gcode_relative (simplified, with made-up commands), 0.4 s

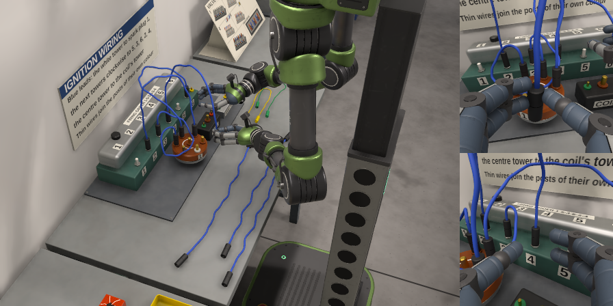R 506 -150 161, 88 46 -15, 47 -88 11, 29, tips 0 -23 146, 12 22 146, -12 22 146. L 385 -10 157, 97 -6 -25, -11 -98 -19, 10, tips 0 14 144, 12 -13 146, -12 -14 146. Base. Camera -192 1327 1420, 27 -68 -68, -93 -37 0

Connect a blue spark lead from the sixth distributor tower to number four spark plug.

T1 G91 G1 X-57.9 Y-37.7 Z-0.6 A8.9 B-10.3 C-3.8 S28.7
T2 G91 G1 X35.3 Y-14.2 Z-4.4 A-4.2 B-1.9 C5.0 S0.0
T2 M100 (thumb) 0.0 1.5 1.5
T2 M100 (index) 0.0 -0.8 1.3
